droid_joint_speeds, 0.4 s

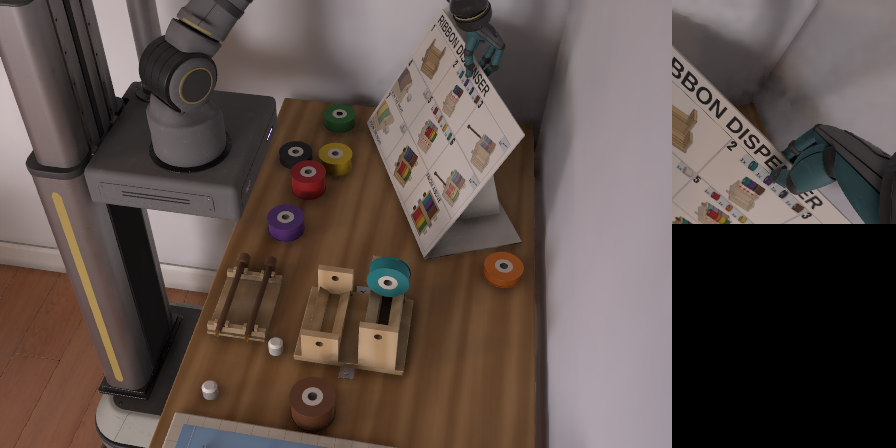R joints -53 41 -51 76 41 57 -23, 550 194 234, -24 -9 -97, 90 35 -25, 0, tips 13 34 104, 18 45 106, 4 46 106. Torso joints 574. Base. Camera 522 -1029 1024, -13 70 -70, 98 18 0

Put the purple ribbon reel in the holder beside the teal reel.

[0.00, 0.00, 0.00, 0.00, 0.00, 0.00, 0.00, 0.87, -0.001, -0.019, 0.001, 0.000, 0.019, 0.001, 0.000, 0.021, 0.001, 0.000, 0.000, 0.000, 0.000]
